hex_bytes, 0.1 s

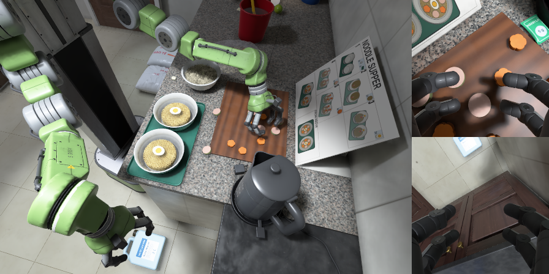R -178 574 47, 12 99 -12, 68 0 73, 59, tips 18 -38 147, 18 37 147, -18 37 147, -18 -37 147. L 235 646 425, 33 82 -48, -82 0 -57, 47, tips 18 32 131, 18 -31 131, -18 -32 130, -18 32 130. Base. Camera 1488, 1 86 52, 100 -1 0

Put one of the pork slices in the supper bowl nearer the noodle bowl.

80080080080080080086D8008008008008008008008008008008008007BF80584E800800800A6B8007E47FD8008297FF8008257FE8007D9801800800800
